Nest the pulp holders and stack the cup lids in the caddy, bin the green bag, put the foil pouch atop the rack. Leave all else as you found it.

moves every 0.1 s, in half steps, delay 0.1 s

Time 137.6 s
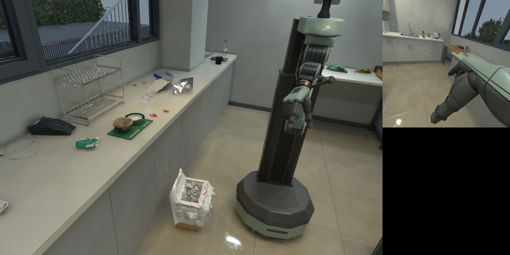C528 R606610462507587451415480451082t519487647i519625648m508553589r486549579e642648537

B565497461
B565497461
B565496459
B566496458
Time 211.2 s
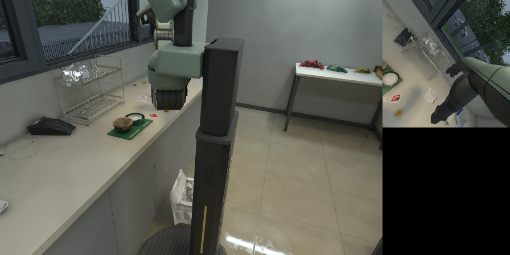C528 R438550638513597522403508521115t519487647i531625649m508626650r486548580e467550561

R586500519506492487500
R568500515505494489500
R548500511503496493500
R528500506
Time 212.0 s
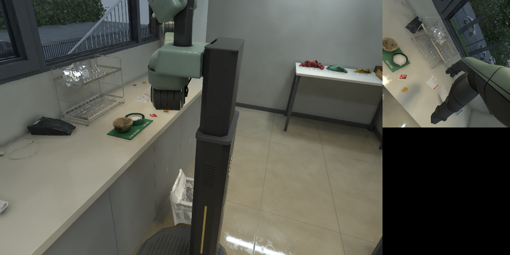C528 R459550643522594527403518516115t519487647i531625649m508626650r486548580e478539557

hold
hold
hold
hold
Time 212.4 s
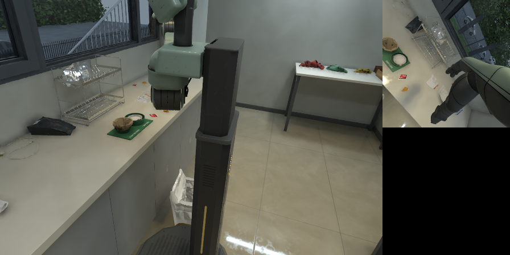C528 R459550643522594528403518516115t519487647i531625649m508626650r486548580e478539557

hold
hold
hold
hold
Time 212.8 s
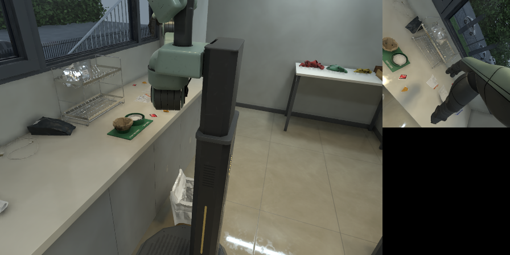C528 R459550643522594527403518516115t519487647i531625649m508626650r486548580e478539557

done
